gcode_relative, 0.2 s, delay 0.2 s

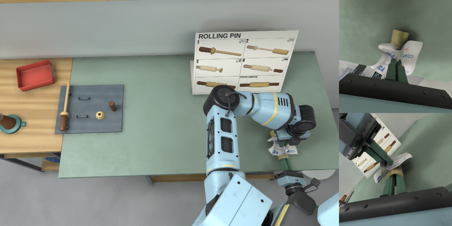R 398 132 41, 71 68 -18, 52 -68 -52, 7. L 435 165 65, -13 -14 -98, 69 -73 1, 3. Base. Camera -76 362 1097, 29 23 -93, 63 -78 0

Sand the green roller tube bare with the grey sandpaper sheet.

T1 G91 G1 X0.0 Y0.0 Z0.0 A0.0 B0.0 C0.0 S22.0
T2 G91 G1 X0.0 Y0.0 Z0.0 A0.0 B0.0 C0.0 S6.2
